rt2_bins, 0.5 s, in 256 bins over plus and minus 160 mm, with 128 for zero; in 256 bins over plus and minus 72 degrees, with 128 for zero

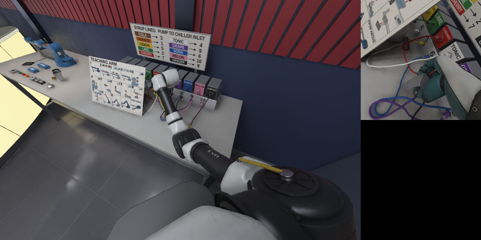R 669 -207 98, 0 0 -100, 100 -4 0, 31, tips 14 23 124, 21 69 125, 5 69 125, -12 63 122, -27 64 109. Base. Head -25 48. Camera 80 -36 600, 58 -28 -76, -42 -91 1

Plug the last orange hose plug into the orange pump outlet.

0 128 128 123 128 128 128 213 129 128 129 128 128 128 128 128 128 128 128 128 128 128 128 128 128 128 128 128
